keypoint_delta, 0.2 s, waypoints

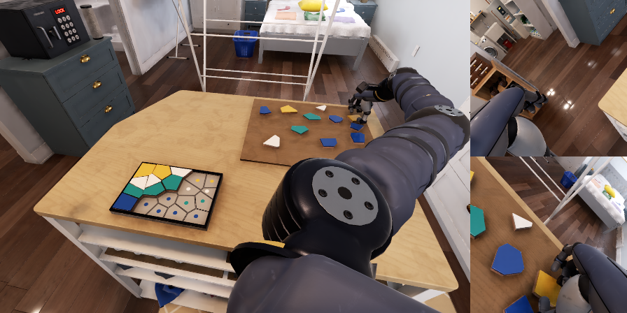R 454 478 702, 0 100 0, -9 0 100, 26, tips 17 18 107, 16 75 108, 6 44 74, -10 41 66, -21 39 60. L -486 265 196, -1 100 0, 88 0 -48, 96, tips 15 12 123, 21 -106 124, 4 -106 125, -13 -107 122, -28 -104 102. Base. Head -61 44. Camera 497, 0 70 72, 100 0 0

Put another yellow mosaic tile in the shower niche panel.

R500510499500500500500500500t500500500i500500500m500500499r500500499l499500499 L500500500 B500500500 E500500
